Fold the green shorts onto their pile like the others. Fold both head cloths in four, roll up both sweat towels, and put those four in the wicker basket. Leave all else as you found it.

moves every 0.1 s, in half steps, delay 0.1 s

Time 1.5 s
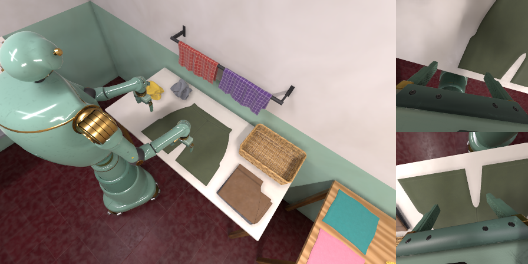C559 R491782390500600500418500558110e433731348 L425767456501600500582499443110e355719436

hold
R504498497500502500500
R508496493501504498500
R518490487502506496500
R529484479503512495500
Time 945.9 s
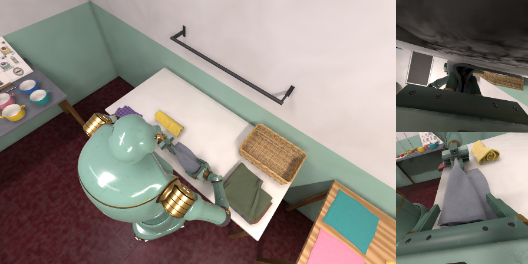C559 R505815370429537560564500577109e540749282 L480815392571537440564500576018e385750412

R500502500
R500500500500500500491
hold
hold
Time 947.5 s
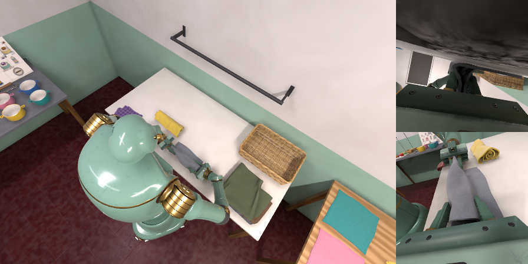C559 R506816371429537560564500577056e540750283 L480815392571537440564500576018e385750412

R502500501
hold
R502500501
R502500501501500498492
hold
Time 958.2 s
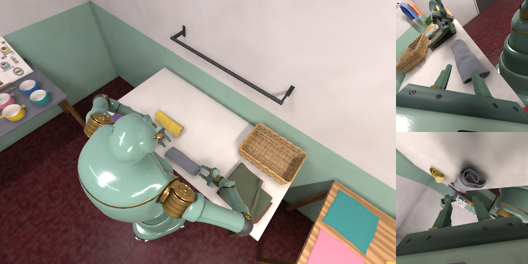C559 R520795355430541559481569430048e559723270 L465795400570541441434568469048e372724430

R501490498 L497488501504502497500
R500494500 L498494499
R500496500501500498500 L500496500
hold
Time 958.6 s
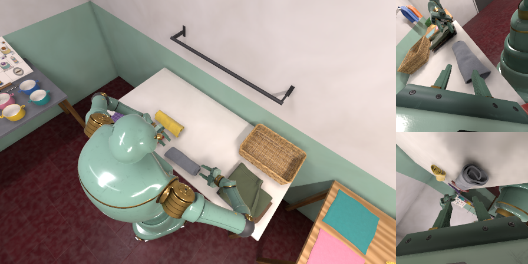C559 R520794355430540559482570430048e560722269 L465793400570541441435570471048e371722430

hold
B499500499
B493501493
B483504482
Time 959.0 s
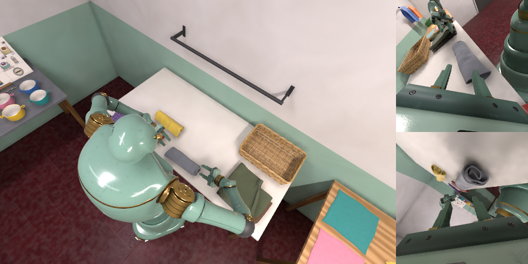C559 R520794354431541559482570431048e558722267 L465793400570541441435570471048e372722430

B472506470
B462509459
B453512449
B446513442
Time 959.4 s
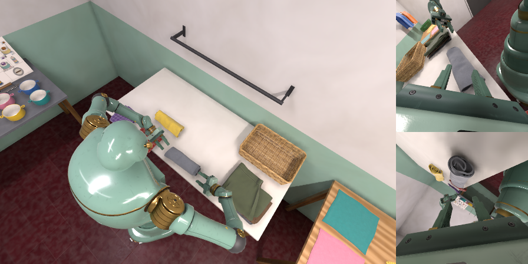C559 R512794337437541566475570433048e538722243 L462793389563541434432570478048e372722428

B441515437
B439516434
B439516434
B442515437
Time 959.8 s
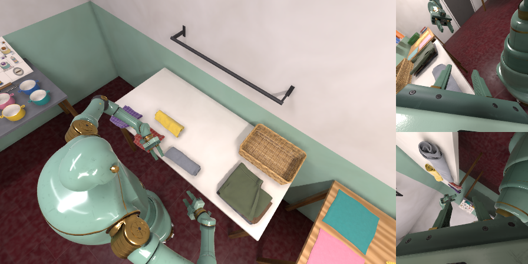C559 R494793311449541576464570438048e509722218 L454793370551541424429570490048e372722425

B447513442
B454511450
B462509460
B473506472
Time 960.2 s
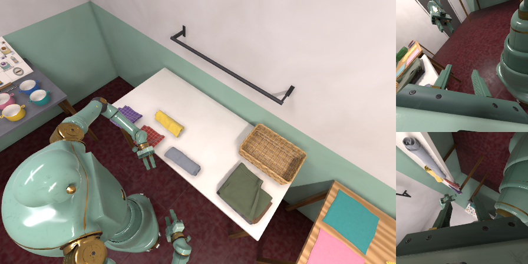C559 R469793286465541584453570446048e463722190 L441792352536541416429570504048e372722421

B485503484
hold
hold
hold
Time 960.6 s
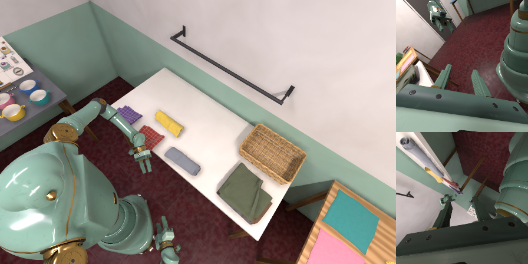C559 R464793281469541586451570448048e456722187 L438793348532541414429570507048e372722420

hold
hold
hold
hold
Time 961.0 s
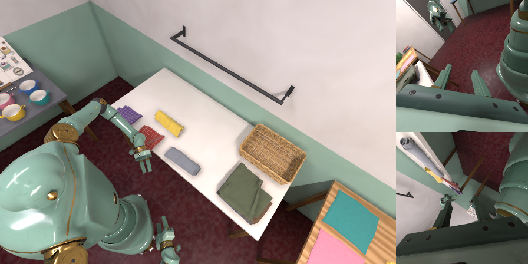C559 R464793281468541586451570448048e456722187 L438793348532541414429570507048e372722420

R499496502501500498500 L496500503501498498500
R497494505503498495500 L493500505502496496500
R497490510505496489500 L489502508504492496500
R499484515505494485500 L487504513506488492500
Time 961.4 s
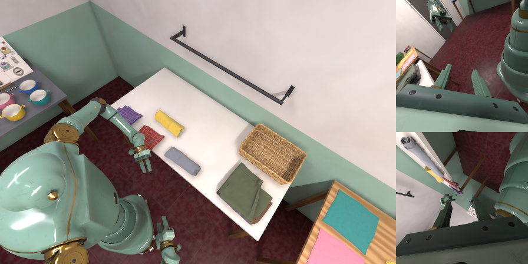C559 R464793282469541586453572449048e456722187 L438793349535541416430571506048e369722421

R499478520508492479500 L482504518508484488500
R499474524511492474500 L478506520511480488500
R498472526512492472500 L477508524512478486500
R498470526512490472500 L477508524512478486503
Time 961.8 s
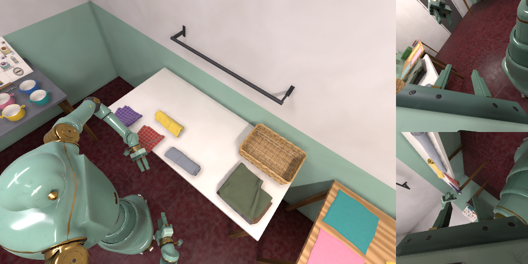C559 R464788287470540587469582452048e456722187 L434794354549543424436577502048e357722421

R498470526512490472500 L477508524512478486500
R497472528512490472500 L478508522510478485500
R497472528514490473500 L479508523510478485500
R498472526514490473500 L479508523512478486500
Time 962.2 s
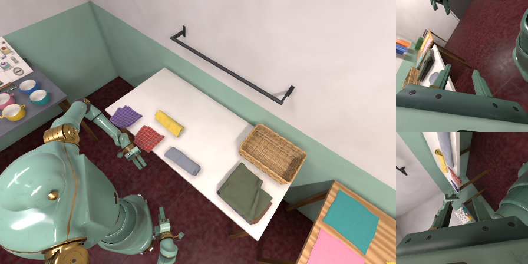C559 R463781293472538588492590458048e457722188 L429796359566543438445583498051e343724417

R498472526512490472500 L480508521512478486500
R497470528512492472500 L480510521513478484500
R497470528512490472500 L480510521511476483500
R497472528512490472500 L480508521510476485500
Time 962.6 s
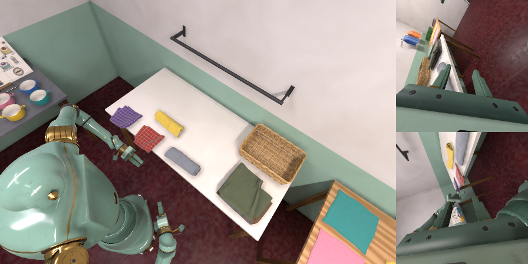C559 R463775299473536590514593467048e458722189 L424798365579540454455589498051e327729407

R498472526512490472500 L483510520512476486500
R498470526513490475500 L483510520512476486500
R495470527513490475500 L483510520511478483500
R495472527512492472500 L483510520511478483500
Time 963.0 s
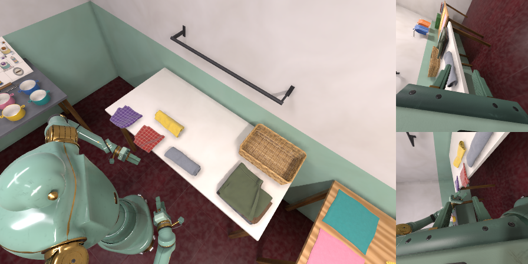C559 R462769305473533591536591478048e459723191 L420800370590534472465594499051e315734391

R498472526512492472500 L486510520510476485500
R498470526512490472500 L486508520509476487500
R498470526512490472500 L486510520507474490500
R497472528512490472500 L486512520505472494503
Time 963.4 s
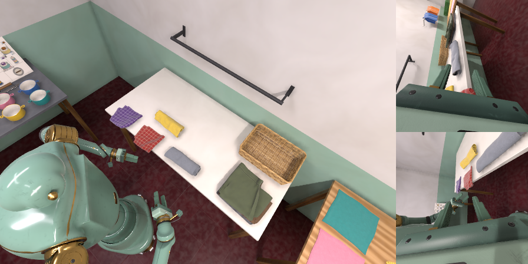C559 R462762311474530592556582489048e461723194 L416803375596525491475597501051e309740374

R497472528512490472500 L486512520503472495500
R498472526512490472500 L486514520502472496500
R496472525512490472500 L486514520502470496500
R495470527514490473500 L486514520502470496500
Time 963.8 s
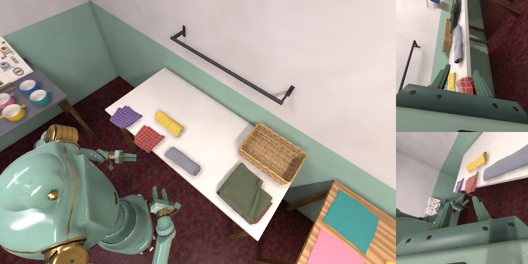C559 R461756317473528592573568501048e464724198 L413806379597522512478598498054e309744358

R498470526514490473500 L485516521501470498500
R498472526512490472500 L486516522501470498500
R497472528511492474500 L487516521502470496500
R495470527511492474500 L487516521502472496500
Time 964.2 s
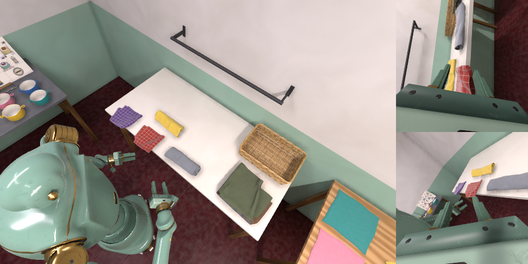C559 R461750323471525592585551513048e466724202 L409809384592520534481598494054e313747343

R496470525512490472500 L487516521502472496500
R498472526512490472500 L487518521502470496500
R497472528512490472500e515494523 L486518520501470498500e537516454
R496474525511490474500e513492522 L488516519501472498500e534514463
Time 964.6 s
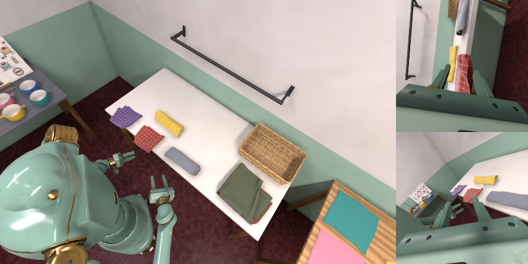C559 R460744329470523592592530523048e469723207 L406813388583517554485599492054e320751332

R497482514508494484500 L493510510501482498500e517508488
Le497502514
Le486498527
R499498502501500498500 L497502501498498499500e490500524
